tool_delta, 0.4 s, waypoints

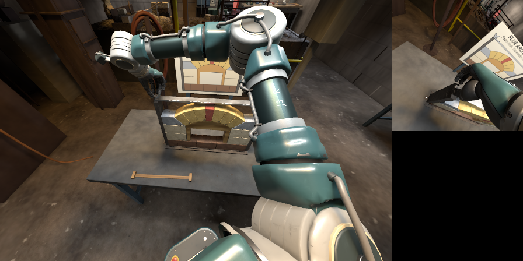R -190 320 496, 0 100 -1, 14 1 99, 18, tips 15 40 124, 21 73 126, 4 72 125, -12 57 121, -27 75 110. Base. Camera 682, 0 75 66, 100 0 0

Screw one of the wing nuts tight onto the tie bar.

R499504499499500527487t502525489i500500500m500499500r502484492l499499500 B500500500
